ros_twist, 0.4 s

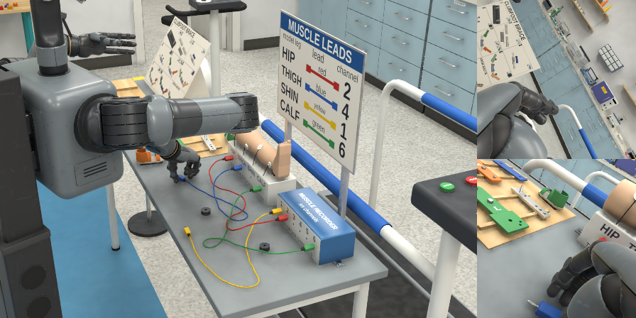R 470 113 18, 7 19 -98, 100 -1 7, 28, tips 16 25 124, 26 69 124, 6 70 125, -13 40 67. L 440 330 390, 60 -80 -2, -78 -59 21, 96, tips 17 13 122, 29 -106 123, 6 -107 125, -18 -107 121. Base. Camera -547 -1249 941, 60 66 -46, 74 -67 0

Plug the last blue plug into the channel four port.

right_twist: {linear: {x: 0.000, y: 0.000, z: 0.001}, angular: {x: 0.00, y: 0.00, z: 0.00}}
right_gripper: {position: 0.015}
right_thumb: {thumb_x: -0.001, thumb_y: 0.016, thumb_z: 0.000}
right_index: {index_x: 0.000, index_y: -0.014, index_z: 0.000}
right_middle: {middle_x: 0.000, middle_y: -0.017, middle_z: 0.000}
right_ring: {ring_x: 0.000, ring_y: 0.000, ring_z: 0.000}
left_twist: {linear: {x: 0.000, y: 0.000, z: 0.000}, angular: {x: 0.00, y: 0.00, z: 0.00}}
left_gripper: {position: 0.096}
left_thumb: {thumb_x: 0.000, thumb_y: 0.000, thumb_z: 0.000}
left_index: {index_x: 0.000, index_y: 0.000, index_z: 0.000}
left_middle: {middle_x: 0.000, middle_y: 0.000, middle_z: 0.000}
left_ring: {ring_x: 0.000, ring_y: 0.000, ring_z: 0.000}
cmd_vel: {linear: {x: 0.000, y: 0.000}, angular: {z: 0.000}}
